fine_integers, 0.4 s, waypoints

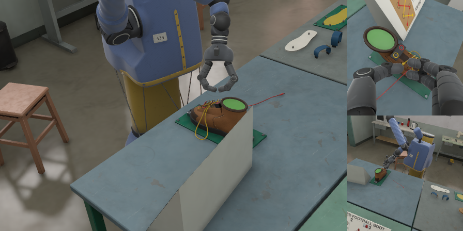R 725 -108 950, 45 -39 -80, -68 -73 -3, 6, tips 0 -15 159, 15 14 160, -15 14 160. Base. Camera 1942 -880 1911, -73 35 -59, 49 87 -9
72520,-10809,95006,26051,-10364,8729,622,0,-1490,15851,1517,1403,16031,-1517,1360,15985,0,0,0

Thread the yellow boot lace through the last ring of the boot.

72652,-9691,95278,23158,-18757,11336,630,0,-1483,15860,1517,1418,16030,-1517,1387,16001,-1,0,5
